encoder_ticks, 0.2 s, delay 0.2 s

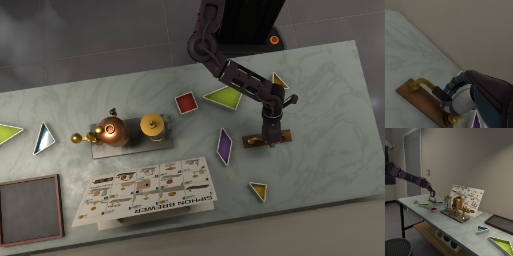R joints 66 20 -89 83 34 -62 66, 572 5 81, 0 0 -100, 99 17 0, 13, tips 13 27 104, 20 53 105, 5 53 105, -9 34 51, -18 33 46. Torso joints 727. Base. Camera 759 -268 1266, -18 0 -98, -1 100 0
2793,2277,1039,2993,2432,1345,2804,13,13,27,104,20,53,105,5,53,105,-9,34,51,-18,33,46,727,0,0,2048

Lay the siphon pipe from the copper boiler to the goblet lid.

2824,2290,1059,3035,2463,1301,2793,0,14,40,100,19,46,103,5,46,102,-9,35,49,-18,34,44,727,0,0,2048
